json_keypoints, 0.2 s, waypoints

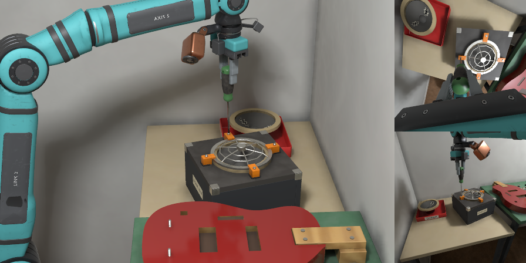R 680 -168 1098, 0 0 -100, -4 -100 0, 31. Base. Camera -357 -1456 1814, 52 72 -47, 81 -59 -2
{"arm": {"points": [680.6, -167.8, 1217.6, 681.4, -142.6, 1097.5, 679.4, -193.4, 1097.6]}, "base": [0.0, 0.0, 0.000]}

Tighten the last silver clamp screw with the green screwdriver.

{"arm": {"points": [679.8, -169.1, 1220.7, 670.5, -150.1, 1100.7, 688.6, -188.4, 1100.7]}, "base": [0.6, 0.5, 0.000]}
